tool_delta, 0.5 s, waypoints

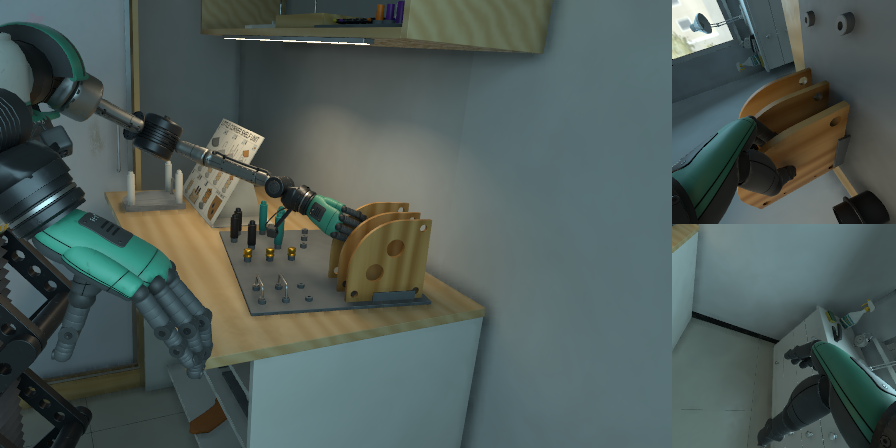R -163 268 445, 0 100 0, 100 0 10, 96, tips 15 -12 123, 21 106 124, 4 106 125, -13 107 122, -28 104 102. L 89 392 1209, 87 40 28, -29 -3 96, 3, tips 16 -36 124, 20 -54 125, 5 -53 125, -12 -52 121, -27 -51 109. Base. Camera 1303, 2 29 96, 100 -8 0

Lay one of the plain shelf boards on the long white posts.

R500500501500500500500 L445502476505500512497t502467484i499520490m500509496r501504498l500500500 B500500500
